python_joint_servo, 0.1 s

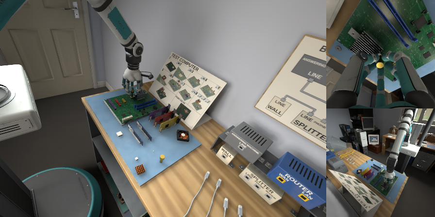R joints -9 38 101 0 40 -163, 598 88 77, 1 0 -100, -99 15 -1, 23, tips 0 -19 146, 19 -6 146, 11 16 146, -11 16 147, -18 -6 146. Torso joints 672. Base. Camera 206 -556 581, 57 54 -62, 77 -62 17
arm.servo_j([-0.159, 0.668, 1.767, 0.005, 0.697, -2.836])
arm.gripper.move(0.023)
arm.move_thumb(0.000, -0.019, 0.146)
arm.move_index(0.019, -0.006, 0.146)
arm.move_middle(0.011, 0.016, 0.146)
arm.move_ring(-0.011, 0.016, 0.147)
arm.move_little(-0.018, -0.006, 0.146)
torso.move(0.672)
base.move(0.000, 0.000, 0.000)

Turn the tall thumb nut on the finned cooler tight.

arm.servo_j([-0.161, 0.673, 1.759, -0.004, 0.710, -2.810])
arm.gripper.move(0.015)
arm.move_thumb(0.000, -0.015, 0.146)
arm.move_index(0.016, -0.005, 0.146)
arm.move_middle(0.009, 0.013, 0.146)
arm.move_ring(-0.008, 0.012, 0.146)
arm.move_little(-0.014, -0.005, 0.146)
